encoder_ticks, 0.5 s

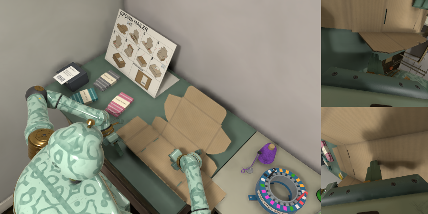R joints 47 25 -57 92 85 -76 69, 481 -19 15, 13 58 -81, 6 -82 -58, 0. L joints 72 70 -102 122 112 -45 37, 321 186 34, -4 -64 -77, -16 -76 63, 0. Torso joints 381. Base. Camera -30 -419 1258, 45 43 -79, 69 -72 0
2579,2332,1400,3097,3016,1183,2834,0,2869,2847,892,3440,3319,1535,2472,0,381,0,0,2048

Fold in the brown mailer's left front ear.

2572,2326,1395,3080,3006,1188,2824,0,2866,2750,956,3228,3558,1468,2384,0,380,0,0,2048
